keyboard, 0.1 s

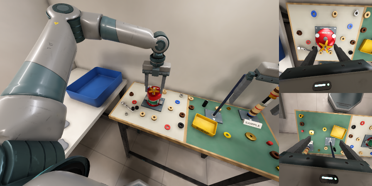R 455 327 283, 0 100 0, -90 0 44, 128. L 81 400 460, 0 100 0, 98 0 -21, 72. Base. Camera 1320, 0 68 74, 100 0 0

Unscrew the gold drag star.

L> a1 w1 e12
